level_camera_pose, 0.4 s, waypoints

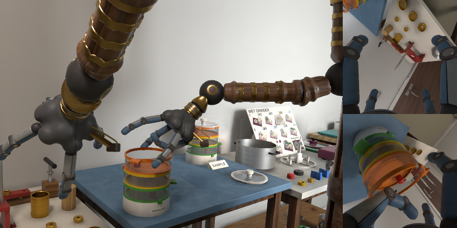R -53 301 1056, -67 72 -18, -70 -70 -17, 55, tips 0 35 122, 100 0 179, 0 110 179, -100 0 179. L -265 219 774, -44 64 63, 37 77 -52, 195, tips 0 110 179, 110 0 179, 0 -110 179, -110 0 179. Base. Camera 480, 1 16 99, 100 -5 0
R487575514433572482430430483055t500500500i500500500m500500500r500500500 L434555443456564563537577448195t500500500i500500500m500500500r500500500 B500500500

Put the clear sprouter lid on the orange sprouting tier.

R490568517433572482431430482056i501500499
